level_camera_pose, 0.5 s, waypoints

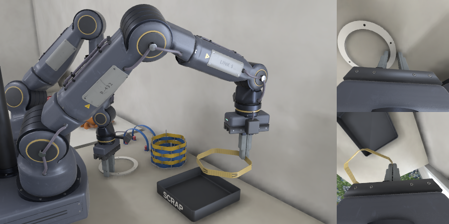R 208 375 773, 0 100 0, 98 0 19, 0. L -231 562 1024, 1 100 0, -36 0 -93, 27. Base. Camera 576, 0 31 95, 100 1 0
R552594443500600500598500519000 L442640506501600500464500407027 B500500500

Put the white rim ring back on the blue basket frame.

R551594443500600500598500519000 L442640506501600500464500407009
